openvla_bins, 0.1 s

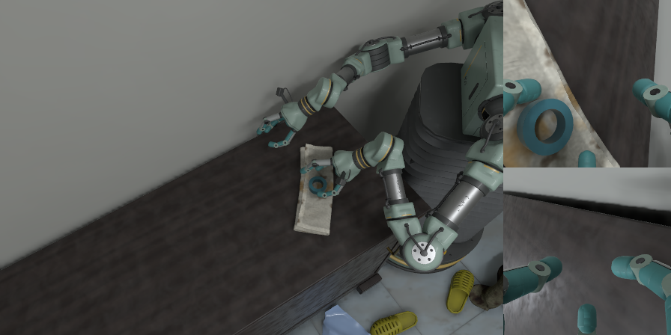R 51 -109 1211, -74 49 47, 64 28 72, 50, tips 0 -33 147, 29 16 147, -29 17 147. L 198 30 1142, -71 34 62, -71 -39 -59, 89, tips 0 52 147, 45 -26 146, -45 -26 147. Camera 1908, -9 -52 -85

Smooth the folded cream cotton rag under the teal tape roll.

128 128 128 128 128 128 90 128 128 128 128 128 128 128 128 128 126 126 118 127 138 122 158 128 128 128 128 128 128 128 128 128
